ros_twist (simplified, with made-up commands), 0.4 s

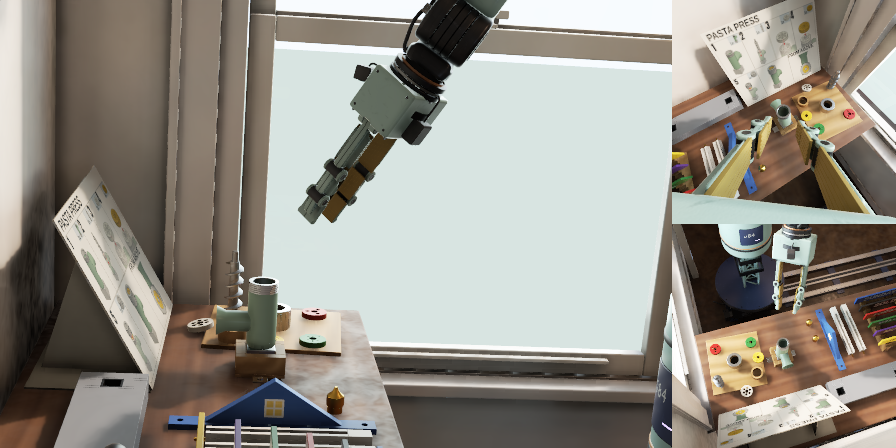R 724 -26 289, 48 -22 -85, -59 -79 -14, 50. Camera 887 1665 674, -10 -97 -24, -99 9 7

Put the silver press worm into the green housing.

twist: {linear: {x: 0.075, y: -0.202, z: -0.075}, angular: {x: -0.31, y: -0.15, z: -0.30}}
gripper: {position: 0.050}
